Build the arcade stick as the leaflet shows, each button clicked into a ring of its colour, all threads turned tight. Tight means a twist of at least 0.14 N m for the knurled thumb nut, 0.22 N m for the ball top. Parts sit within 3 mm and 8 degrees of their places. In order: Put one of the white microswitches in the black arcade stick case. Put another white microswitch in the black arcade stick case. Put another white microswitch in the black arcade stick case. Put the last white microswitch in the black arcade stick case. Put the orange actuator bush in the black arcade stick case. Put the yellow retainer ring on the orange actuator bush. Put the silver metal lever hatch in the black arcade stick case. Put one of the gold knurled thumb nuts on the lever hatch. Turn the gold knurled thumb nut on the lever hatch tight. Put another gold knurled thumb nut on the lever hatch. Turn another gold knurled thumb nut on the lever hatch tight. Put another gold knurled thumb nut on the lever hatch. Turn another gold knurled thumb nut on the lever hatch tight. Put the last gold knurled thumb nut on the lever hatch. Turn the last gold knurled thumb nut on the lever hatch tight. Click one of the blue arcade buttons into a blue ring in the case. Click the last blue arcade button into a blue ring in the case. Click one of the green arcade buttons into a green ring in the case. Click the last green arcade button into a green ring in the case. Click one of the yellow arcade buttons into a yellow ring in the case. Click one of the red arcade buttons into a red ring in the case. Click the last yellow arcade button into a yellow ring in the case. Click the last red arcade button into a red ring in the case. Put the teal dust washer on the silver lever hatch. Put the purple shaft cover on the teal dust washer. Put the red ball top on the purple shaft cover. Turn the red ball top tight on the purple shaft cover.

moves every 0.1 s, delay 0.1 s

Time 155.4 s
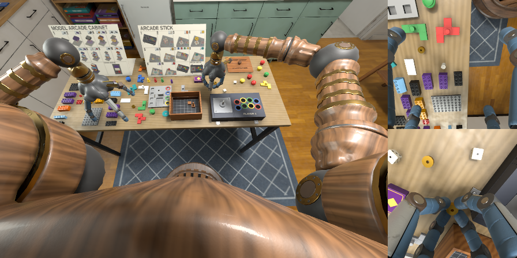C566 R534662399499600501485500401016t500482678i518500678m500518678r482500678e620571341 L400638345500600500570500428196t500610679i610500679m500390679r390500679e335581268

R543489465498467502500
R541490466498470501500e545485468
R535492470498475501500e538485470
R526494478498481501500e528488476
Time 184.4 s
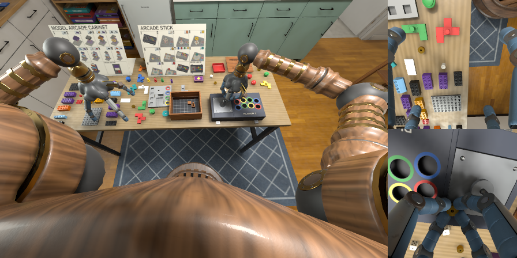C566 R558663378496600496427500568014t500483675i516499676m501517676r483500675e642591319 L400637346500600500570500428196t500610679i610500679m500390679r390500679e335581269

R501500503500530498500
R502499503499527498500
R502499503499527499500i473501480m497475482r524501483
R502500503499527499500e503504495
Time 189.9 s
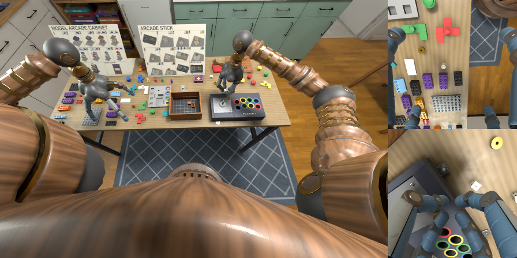C566 R553658392499600497595502532025t500477678i522499677m500522677r477500678e631599326 L400637346500600500570500428196t500610679i610500679m500390679r390500679e334581269

R486507535502457501500i502500501m500502501e483484519
R486507535501457501500e482484518
R486507535502457500500e481478519
R486507535502457500500e480478518
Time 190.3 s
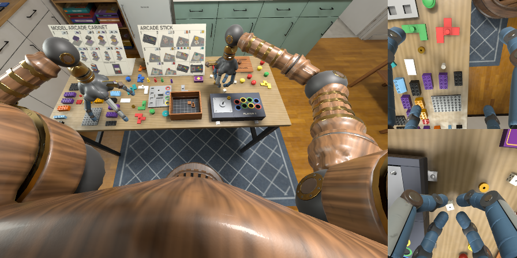C566 R546660408500600498549502587029t500476679i524500678m500524678r476500679e618589338 L400637346500600500570500428196t500610679i610500679m500390679r390500679e334581268

R487507534502458500500e479486515
R489506529502465501500e483492511
R492505522501473501500e488492508
R496504513501485500500e496495503
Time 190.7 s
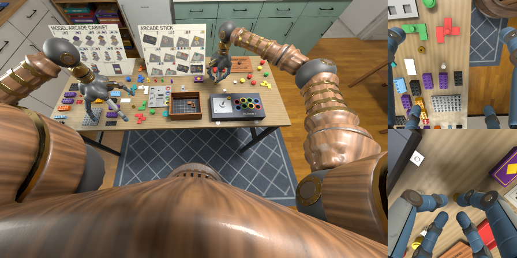C566 R542662420500600499498501600029t500476679i524500678m500524678r476500679e608585344 L400638345500600500570500428196t500610679i610500679m500390679r390500679e335581268

R498503505501495500500
hold
hold
hold
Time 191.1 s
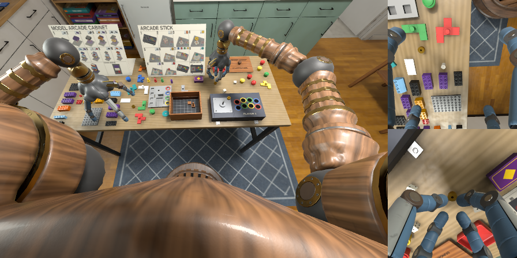C566 R541662422500600500493500600029t500476679i524500678m500524678r476500679e607585344 L400637345500600500570500428196t500610679i610500679m500390679r390500679e335581268

hold
R500511502500493500500
R500520503500488500500
R499524502500489500500
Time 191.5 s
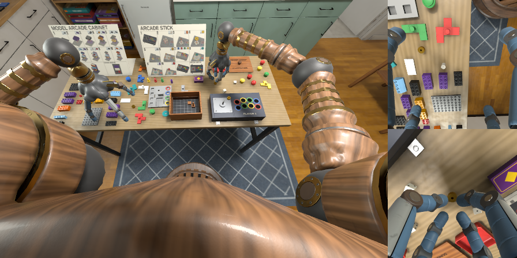C566 R541665422500600500486500599029t500476679i524500678m500524678r476500679e607586344 L400637345500600500570500428196t500610679i610500679m500390679r390500679e335581268

R500521502500492500500
R499519502
R499517501
R500511501
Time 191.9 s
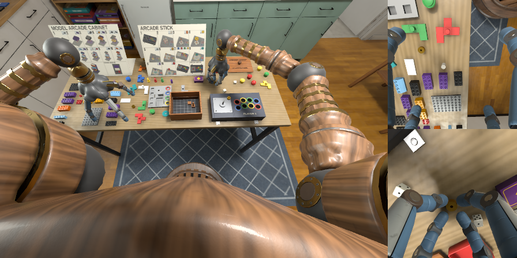C566 R541674422500600500477500597029t500476679i524500678m500524678r476500679e606590344 L400637345500600500570500428196t500610679i610500679m500390679r390500679e335581268

hold
hold
Rt500502500i498500500m500498500r503500500
Rt500508500i492500500m500492500r508500500
Rt500503500i499500500m500499500r502500499
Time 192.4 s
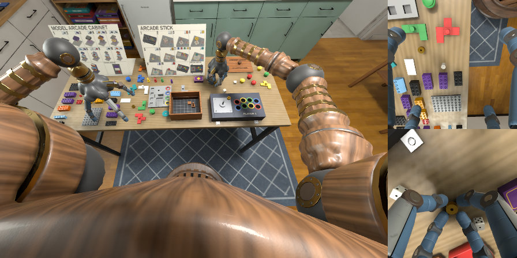C566 R541675422500600500477500597025t500478679i522500679m500522679r478500679e605592344 L400637345500600500570500428196t500610679i610500679m500390679r390500679e335581268

Rt500504498i494500497m500494497r507500497
Rt500503500i497500500m500497500r504500500
Rr503500501
Rt500499500i500501500m500501500r500500499
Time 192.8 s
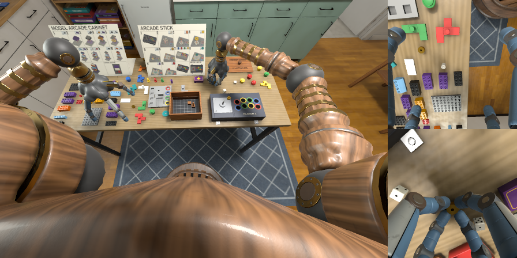C566 R541675422500600500477500597018t500482679i519500679m500519679r482500679e605592344 L400637345500600500570500428196t500610679i610500679m500390679r390500679e335581268

R500503501t500502497i495500496m500496496r505500496
Rt500504497i493500495m500493495r508500495
Rr507500496
Rm500495498
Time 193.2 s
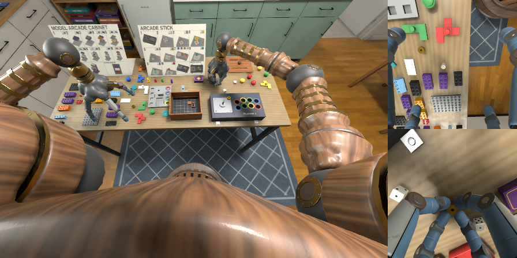C566 R541675422500600500477500597017t500482678i518500677m500518677r482500678e605592343 L400637345500600500570500428196t500610679i610500679m500390679r390500679e335581268

Rt500503498
hold
R499500502
R499490502e508488500
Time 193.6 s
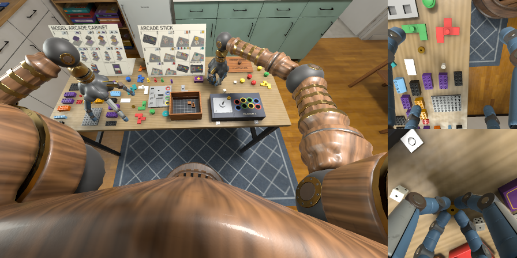C566 R541675422500600500477500597017t500482677i518500677m500518677r482500677e605592344 L400637345500600500570500428196t500610679i610500679m500390679r390500679e335581268

R500478500
R503469495
R504467488500497500500
R505476485500484500500e523483493
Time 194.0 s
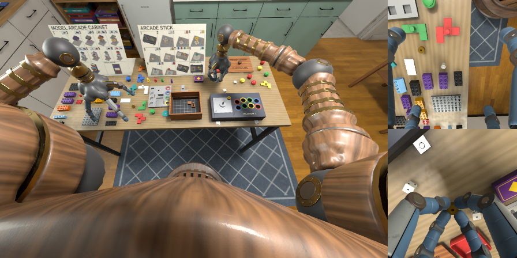C566 R542662419500600501475499597017t500482677i518500677m500518677r482500677e611585343 L400637345500600500570500428196t500610679i610500679m500390679r390500679e335581268

R504488483499469500500e520487493
R505495481500459499500e522489491
R506496478500453499500e524490489
R508496472500450499500e528488486
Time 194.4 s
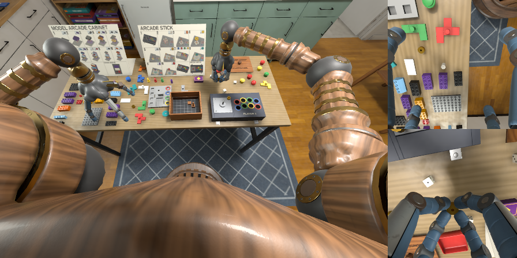C566 R544658410501600502426499568017t500482677i518500677m500518677r482500677e619581340 L400637345500600500570500428196t500610679i610500679m500390679r390500679e335581268

R509495469500450499500e530486484
R509495468500450499500e529488483
R509496468499450499500e527488483
R509495468499450499500e527486482
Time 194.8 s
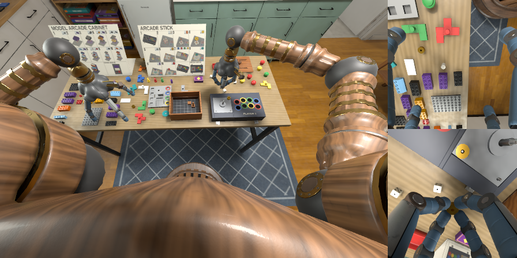C566 R548655396500600504400500498017t500482677i518500677m500518677r482500677e630577333 L400637346500600500570500428196t500610679i610500679m500390679r390500679e334581268

R509495468500450499500e525486482
R509495468500450499500e525485481
R509495467500450499500e523485481
R508495467500450499500e523485480
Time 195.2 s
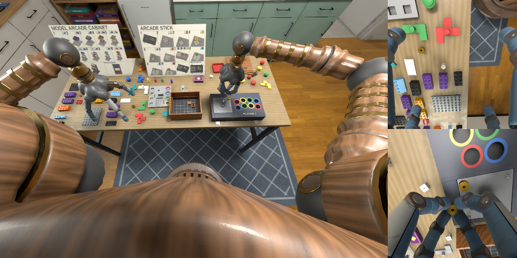C566 R552652383499600505423502437017t500482677i518500677m500518677r482500677e638573328 L400637346500600500570500428196t500610679i610500679m500390679r390500679e334581269

R508495468500450499500e520486481
R509495468499450499500e520486480
R508495469499450499500e518484481
R507496475500451499500e517484482
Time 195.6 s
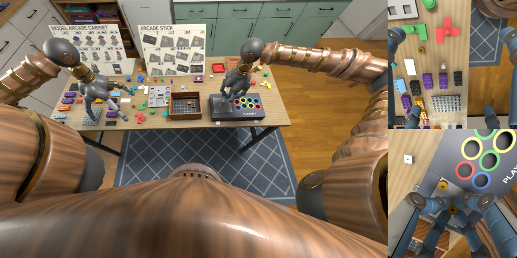C566 R556649367497600504497504400017t500482677i518500677m500518677r482500677e648566318 L400638346500600500570500428196t500610679i610500679m500390679r390500679e334581269

R505499480500455499500e514486485
R504502483500468499500e510491488
R504507485500482500500
R502515490499493500500
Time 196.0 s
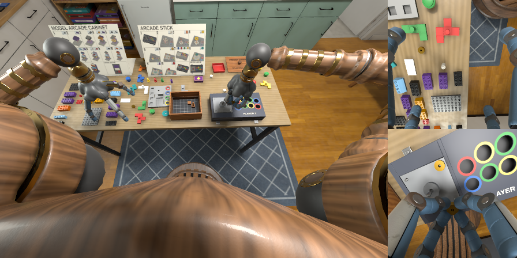C566 R558649358497600504546505411017t500482677i518500677m500518677r482500677e653563313 L400637346500600500570500428196t500610679i610500679m500390679r390500679e334581269

R501520496
R500515500
R499506501
hold
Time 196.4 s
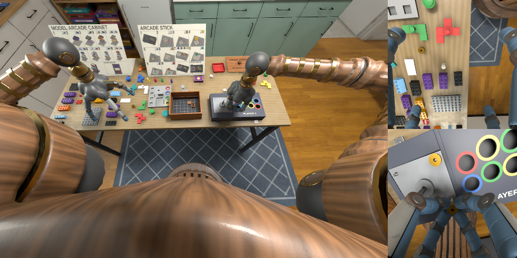C566 R559655356497600503547504412017t500482677i518500677m500518677r482500677e653567312 L400637346500600500570500428196t500610679i610500679m500390679r390500679e334581269

hold
R498508501
R497514500
R497514500t500502499i494501497m500494497
R498511501
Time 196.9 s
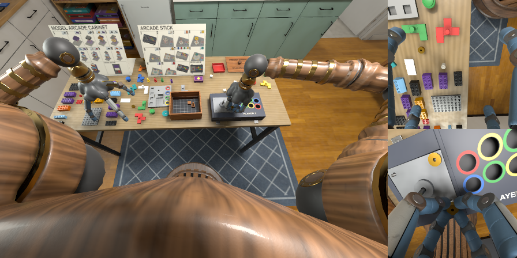C566 R558658356497600503547504412017t500482677i518500677m500518677r482500677e652569313 L400637346500600500570500428196t500610679i610500679m500390679r390500679e334581269

R499509501
R499508501r506500497
R499506501
hold
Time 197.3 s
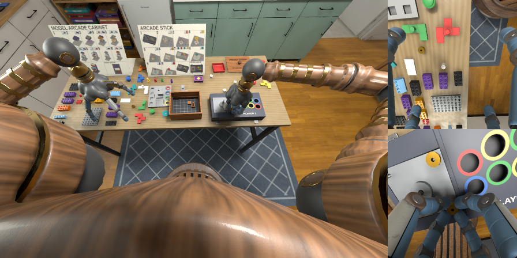C566 R558661356497600503547504412017t500482678i518500677m500518677r482500677e652571313 L400637346500600500570500428196t500610679i610500679m500390679r390500679e334581269

hold
R499501501500506500500t500504498i492501495m500494496r507500496
R499501501500514500500t500506497i489501494m500490495r511500494
R499502501499528501500t500507496i488501493m499490494e503505495
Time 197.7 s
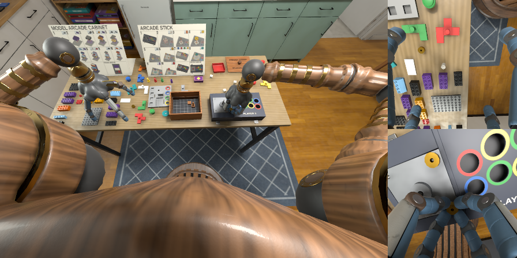C566 R558661356497600503541504409016t500482678i518499677m500518677r482500677e652572313 L400637346500600500570500428196t500610679i610500679m500390679r390500679e334581269

R499501502499541502500m499490495
R499501502498547501500
R499501501498548501500t500506497
R499501501498548501500
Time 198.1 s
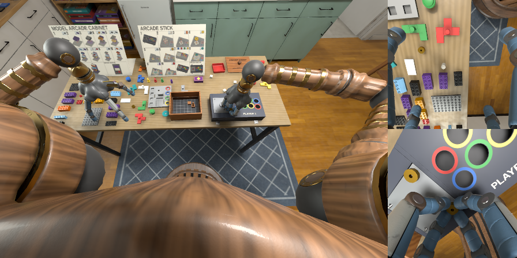C566 R558662356497600503490503401016t500482677i518499677m500517677r483500677e652577311 L400637346500600500570500428196t500610679i610500679m500390679r390500679e334581269

R499501501499548501500e502515493
R499501501499547501500
R499501501498548502500
R499501501498549502500e500517492
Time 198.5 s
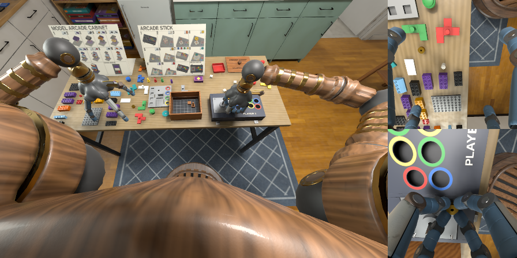C566 R558662356497600503427500432016t500482677i518499677m500517677r483500677e652585309 L400637346500600500570500428196t500610679i610500679m500390679r390500679e334581269

R499502501498550501500
R499502501498550501500
R499501501498550501500
R499501501498550501500i489501494r512499493e498520492
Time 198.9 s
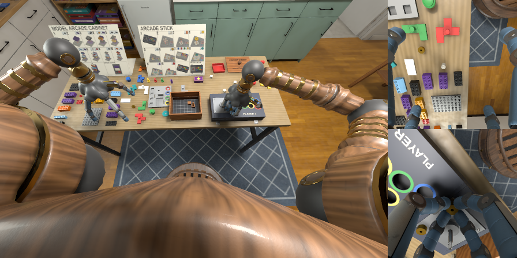C566 R558662356497600503401496510016t500482677i517499677m500517677r483500677e650598305 L400638346500600500570500428196t500610679i610500679m500390679r390500679e334581269

R499502501498550502500
R499502501499550502500
R499501501499550501500e494522492
R499501501498549501500
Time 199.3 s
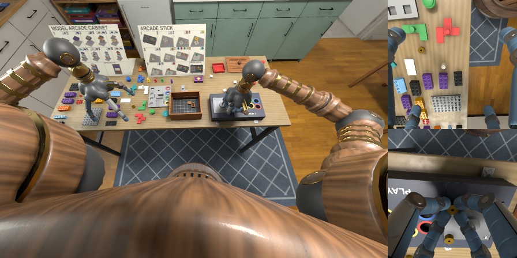C566 R558662356496600503435495576016t500482677i518500677m500518677r483500677e648608302 L400637346500600500570500428196t500610679i610500679m500390679r390500679e334581269

R499502501498549501500
R499502501498550502500e490526490
R499501501498551502500
R499501501498552501500
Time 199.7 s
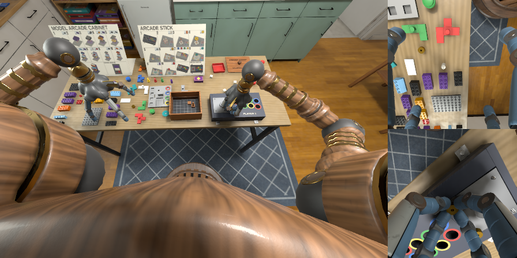C566 R558662356496600503505497600016t500482677i518500677m500518677r483500677e643619299 L400637346500600500570500428196t500610679i610500679m500390679r390500679e334581269

R499502501498553501500e485527490
R499502501499552501500
R499501501499550501500
R499501501498549501500e483523491
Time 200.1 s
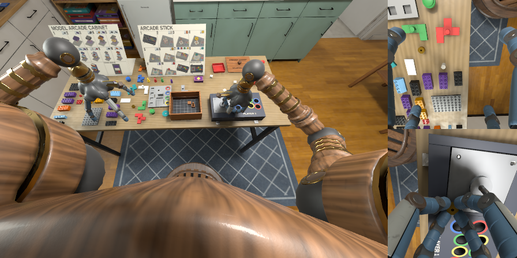C566 R558662356497600503574501567016t500482677i518499677m500518677r483500677e635632295 L400637346500600500570500428196t500610679i610500679m500390679r390500679e334581269

R499502501498548501500e492511495
R499502501499548501500e499502498
R499501501499543501500e501500498
R499501501499525501500
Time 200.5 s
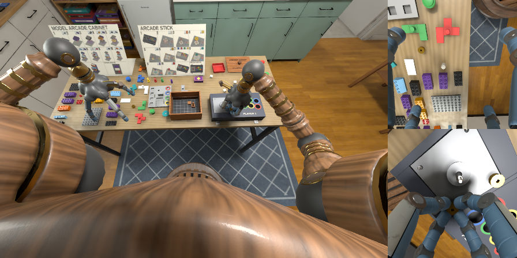C566 R558662356497600503600503501016t500482677i518499677m500517677r483500677e632635294 L400637346500600500570500428196t500610679i610500679m500390679r390500679e334581269

R499502501500508500500
hold
hold
R499501502500499500500t500504498i492501496m499493496r508500496e507493501
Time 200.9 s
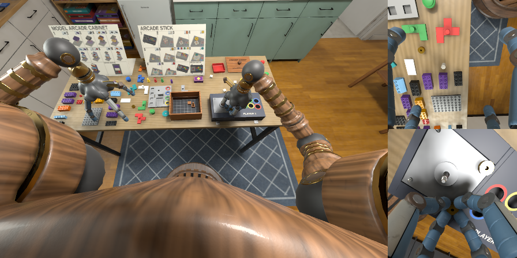C566 R558662356497600503599504486016t500482677i518499677m500517677r483500677e632635294 L400637346500600500570500428196t500610679i610500679m500390679r390500679e334581269

R499501502500498500500t500501499i498500499m500498499r502500499e511488502
R499502501500498500500t500499500i501500500m500501500r499500500e511488502
R499502501500498500500t500499500i502500500m500501500r499500500e510489501
R499502501500497500500t500498500i502500500m500502500r498500500e510489501
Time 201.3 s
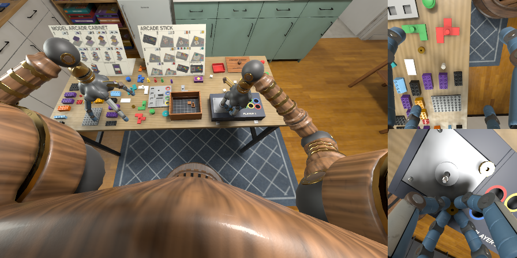C566 R558662356497600503599503489017t500481677i519499677m500518677r482500677e635631296 L400637346500600500570500428196t500610679i610500679m500390679r390500679e334581269

R499500502500497500500t500497500i502500500m500502500r498500500e511487502
R499495501500495500500i502500500m500502500r498500500e514479506
R499489501500491500500i501500500e519468510
R500492501500482500500i501500500e520464510
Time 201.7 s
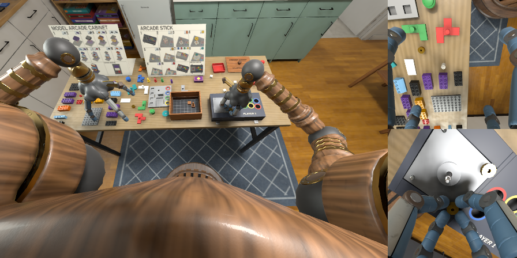C566 R558661356497600504600503494023t500478678i521499677m500521677r480500677e639624298 L400637346500600500570500428196t500610679i610500679m500390679r390500679e334581269

R500498501500474500500t500498501i502500501m500502501r497500501e516472505
R500501501500470500500i503500501m500503501r497500501
R499502501501467499500t500498501r497500501
R499501501501460499500t500498501m500503501r498500501e510478504
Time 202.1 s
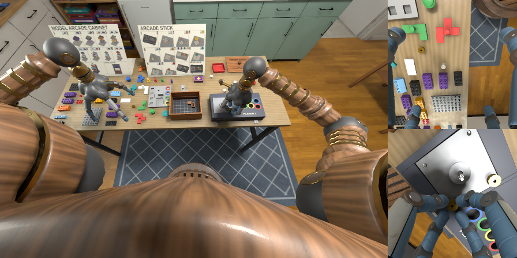C566 R558659356497600503594502535027t500476678i523499678m500523678r477500678e646611302 L400637346500600500570500428196t500610679i610500679m500390679r390500679e334581269

R499501501501454499500r498500501
R500501502501451499500
R499501502501451499500e509475504
R499501501502451498500i501501501
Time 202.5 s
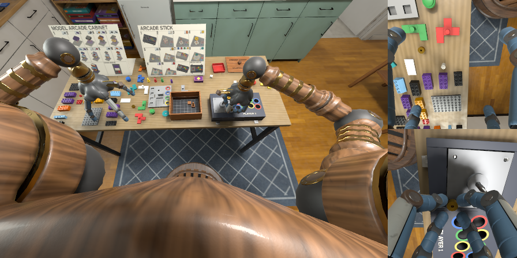C566 R558658356497600503549499587030t500475679i524499678m500525679r475500679e650600305 L400637346500600500570500428196t500610679i610500679m500390679r390500679e334581269

R499501501502451498500
R499502501501451499500e507477503
R500502502501451499500
R500501501501452499500
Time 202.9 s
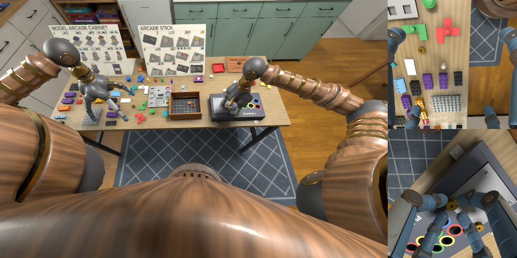C566 R558659356497600503477496597031t500475679i525500679m500525679r475500679e652591307 L400637346500600500570500428196t500610679i610500679m500390679r390500679e334581269

R499501501501455499500e503489500
R499501501501457498500
R499501501501457498500
R499501501501454499500
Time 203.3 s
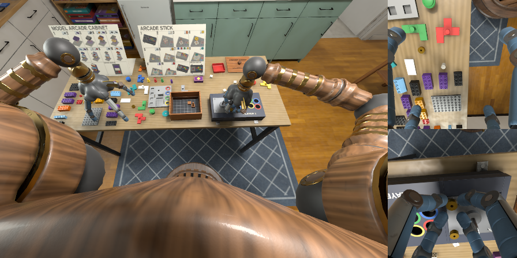C566 R558659356497600503426496567031t500475679i526500679m500525679r475500679e652588308 L400637346500600500570500428196t500610679i610500679m500390679r390500679e334581269

R500502501501452499500
R500501502502451499500e503478502
R499501501502451498500
R499501501502451498500
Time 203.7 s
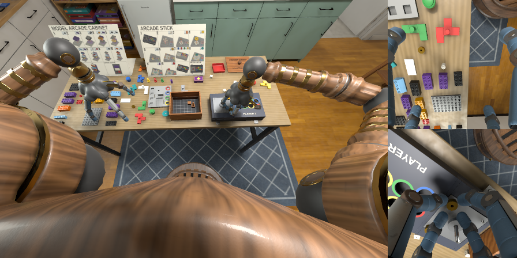C566 R558659356497600503400497502031t500475679i525500679m500525679r475500679e653580310 L400637346500600500570500428196t500610679i610500679m500390679r390500679e334581269

R499501502501452499500
R499501501501452499500e502481501
R499501501502451498500
R499501501502451498500
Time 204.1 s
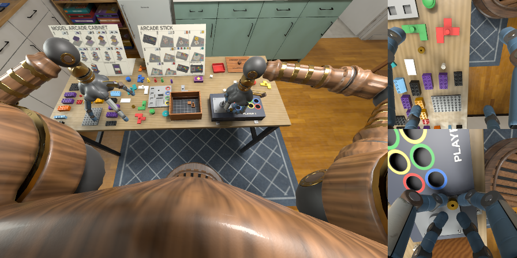C566 R558659356497600503431500427031t500475679i525500679m500525679r475500679e652571313 L400637346500600500570500428196t500610679i610500679m500390679r390500679e334581269

R500502501501451499500e500482501
R500502501501451499500
R500503502502452499500
R500505502502453499500e499484501
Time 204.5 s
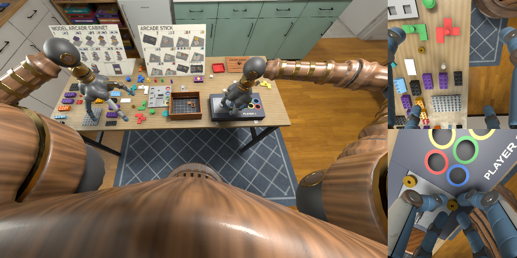C566 R558659356497600503499503400031t500475679i525500679m500525679r475500679e652566314 L400638346500600500570500428196t500610679i610500679m500390679r390500679e334581269

R500507503501464498500t500501500i498500500m500499500r501500500e498487503
R499508502500483499500
R500508501t500506500i494500500m500495500r506500500
R500505501500501500500t500511500i494500500m500490500r511500500
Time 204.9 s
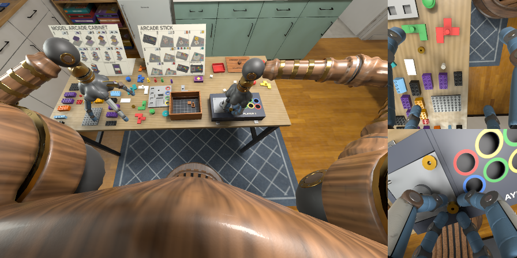C566 R558661357497600503540504408030t500476679i524500679m500525679r476500679e651563315 L400637346500600500570500428196t500610679i610500679m500390679r390500679e334581269

R500502502500502500500t500506500i494500499m500490500r506500500
Rt500506499i493500499m500495499r501500499
Ri496500498m500496497r506500497
Rt500508496i492500496m500490494r513499494
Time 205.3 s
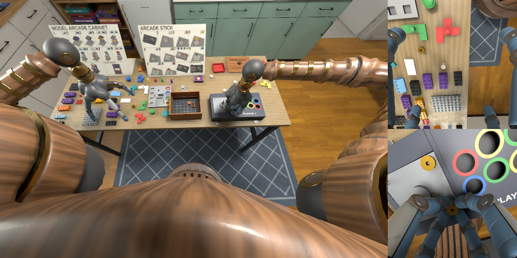C566 R558662357497600503538504408018t500482680i518500679m500519680r479500680e651564315 L400637346500600500570500428196t500610679i610500679m500390679r390500679e334581269

Rt500509495i491500494m500487493r516499493
R499501501500503500500t500509495i490499495m500486493
R500501501500509500500t500510495i489499494m500485492r516499492
R500501501499521501500t500509495i490499495m500487493r514500493
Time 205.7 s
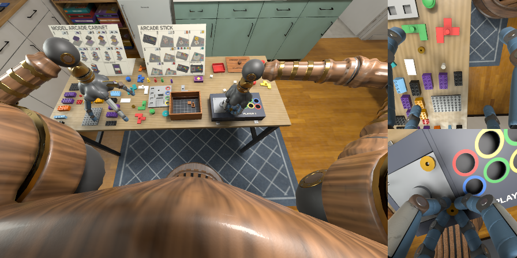C566 R558662357497600503535504406016t500483679i517501678m499519679r481500680e651564315 L400637346500600500570500428196t500610679i610500679m500390679r390500679e334581269

R500501501499536501500t500508496i491499496m501488494r513500493
R499501501499546501500t500509495i490499495m501486493r515500492e503509495
R499501502498548501500t500511494i488499493m501484491r517500490
R499501502498549501500i487499492r518500490
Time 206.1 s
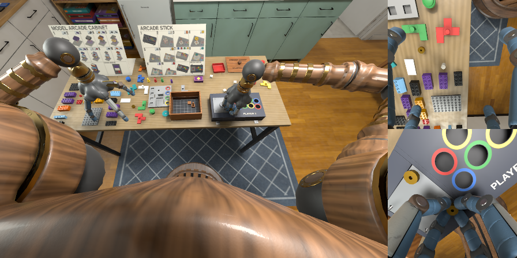C566 R558662357497600503480503402016t500483679i517501679m500519679r481500680e652570313 L400637346500600500570500428196t500610679i610500679m500390679r390500679e334581269

R499501502498549501500m500483490
R499501502499549502500r517499491e504513492
R499501502499549502500m499483491
R499501502498549501500
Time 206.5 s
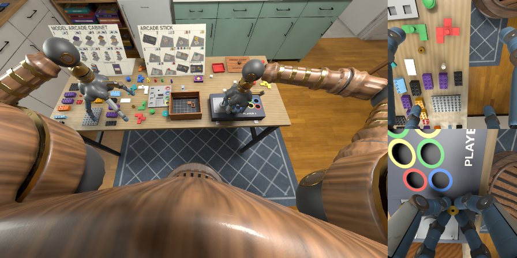C566 R558662357496600503419499442016t500484679i517501678m501519679r482501679e653578311 L400637346500600500570500428196t500610679i610500679m500390679r390500679e334581269

R499501502498549501500
R499501502499549501500e502514493
R499501502499548501500
R499501502498548502500
